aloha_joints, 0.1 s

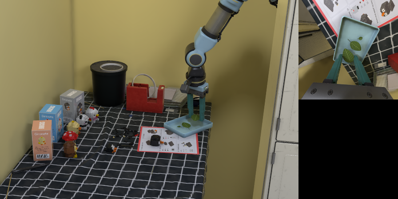R joints -4 32 -7 120 -8 32 125, 592 -172 41, -7 -13 -99, 87 -49 1, 36. Torso joints 581. Camera 527 1479 801, 13 -91 -39, -99 -16 3
[-0.076, 0.567, -0.119, 2.097, -0.139, 0.550, 2.178, 0.45, 0.581]

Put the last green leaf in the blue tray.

[-0.078, 0.595, -0.121, 2.098, -0.138, 0.522, 2.181, 0.42, 0.581]
